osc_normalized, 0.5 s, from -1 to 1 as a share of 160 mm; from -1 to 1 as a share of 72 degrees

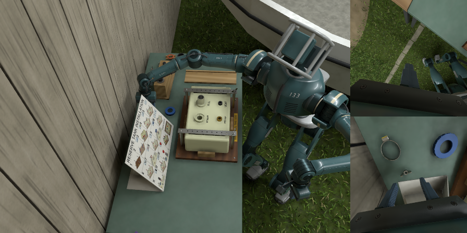R 509 -590 79, 14 15 -98, -71 71 1, 58. L 491 331 291, 0 0 -100, -51 -86 0, 0. Base. Camera 1183 525 1593, -39 -50 -78, -73 68 -8

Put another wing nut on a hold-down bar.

[0.017, -0.010, -0.117, 0.000, 0.000, 0.000, -0.05, 0.000, 0.000, 0.000, 0.000, 0.000, 0.000, 1.00, 0.000, 0.000, 0.000]
